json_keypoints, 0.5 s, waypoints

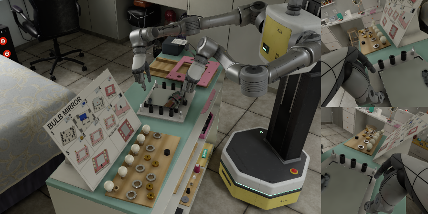R 786 -23 919, -25 18 -95, 57 82 1, 41, tips 12 12 134, 16 91 135, 7 47 80, -11 43 71. L 633 87 920, 28 -15 -95, -51 -86 -1, 34, tips 13 -16 134, 17 -86 136, 7 -47 80, -11 -43 71. Base. Camera 1080 1280 1740, -22 -78 -59, -96 27 -1
{"right": {"points": [815.5, -44.6, 1032.9, 768.6, -48.3, 918.3, 803.3, 2.1, 918.8], "thumb": [12.2, 11.5, 134.1], "index": [16.4, 90.7, 135.3], "middle": [6.6, 47.1, 80.0], "ring": [-10.6, 43.2, 71.3]}, "left": {"points": [599.5, 105.6, 1033.5, 618.8, 64.0, 919.3, 646.5, 110.7, 919.9], "thumb": [12.9, -15.9, 134.1], "index": [16.6, -85.7, 135.8], "middle": [7.0, -47.3, 80.2], "ring": [-10.8, -43.0, 71.2]}, "base": [0.0, 0.0, 0.000]}

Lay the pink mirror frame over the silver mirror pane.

{"right": {"points": [814.9, -44.6, 1035.4, 767.8, -48.1, 920.9, 802.4, 2.2, 921.4], "thumb": [12.3, 11.6, 134.1], "index": [16.6, 90.1, 135.3], "middle": [6.6, 47.1, 80.2], "ring": [-10.7, 43.5, 70.6]}, "left": {"points": [600.2, 104.7, 1035.2, 619.0, 63.2, 920.9, 646.7, 109.8, 921.4], "thumb": [13.2, -16.6, 134.1], "index": [16.6, -85.9, 135.8], "middle": [7.0, -47.3, 80.3], "ring": [-10.7, -43.0, 71.3]}, "base": [0.1, 0.1, 0.000]}
